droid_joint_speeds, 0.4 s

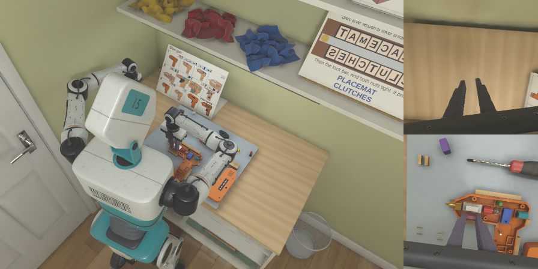R joints 78 12 -83 94 78 -95 91, 417 5 58, 0 0 -100, -17 -98 0, 23. L joints 98 39 -109 59 -77 81 -69, 591 344 89, 0 0 -100, 100 4 0, 25. Torso joints 375. Base. Camera -360 -444 1342, 57 22 -79, 41 -91 4

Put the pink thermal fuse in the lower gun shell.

[-0.03, 0.00, -0.02, -0.01, -0.03, 0.02, -0.01, 0.86, 0.00, 0.00, 0.00, 0.00, 0.00, 0.00, 0.00, 0.81, 0.000, 0.000, 0.000, 0.000]
